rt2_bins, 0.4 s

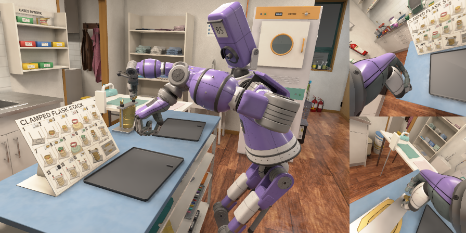R 662 -446 200, 0 0 -100, 9 -100 0, 32, tips 15 23 124, 21 70 125, 4 71 125, -12 71 121. L 467 392 244, 0 0 -100, -98 -21 0, 0, tips 17 -39 106, 19 -51 108, 7 -43 68, -10 -41 61. Base. Camera 386 1146 536, -1 -96 -28, -100 0 4

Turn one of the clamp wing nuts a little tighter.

0 128 128 130 128 128 128 171 128 128 128 128 129 128 128 128 128 128 128 128 128 128 128 128 128 128 255 128 128 128 128 128 128 128 128 128 128 128 128 128 128 128
